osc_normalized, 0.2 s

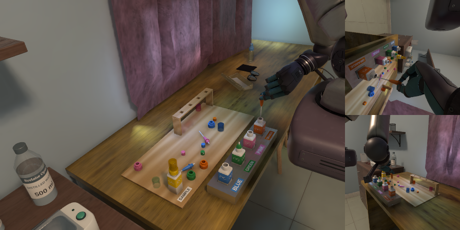R 299 -162 190, 80 16 -58, -19 98 1, 0, tips 16 36 125, 16 58 126, 7 44 67, -10 41 60, -21 40 54. Base. Camera 61 619 635, 53 -65 -54, -81 -58 -9

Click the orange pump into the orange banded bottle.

[0.000, 0.000, -0.144, 0.000, 0.000, 0.000, 1.00, 0.000, 0.000, 0.000, 0.000, 0.000, 0.000, 0.000, 0.000, 0.000, 0.000, 0.000, 0.000, 0.000, 0.000, 0.000, 0.000, 0.000, 0.000]
